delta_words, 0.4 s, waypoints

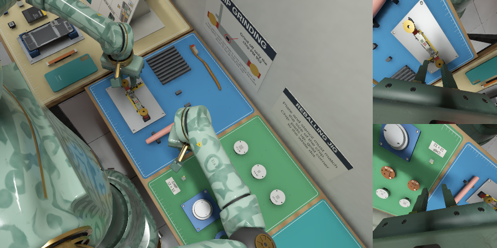R 39 896 274, 1 100 0, -97 1 22, 34. L -153 909 505, -1 100 -1, -95 0 30, 33. Base. Camera 990, 3 93 37, 100 -3 0

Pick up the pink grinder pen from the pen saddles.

R left 36 down 18 away 89 tipaway 1 cw 38 L right 14 up 12 near 11 tipnear 1 ccw 46 tipleft 1 B500500500
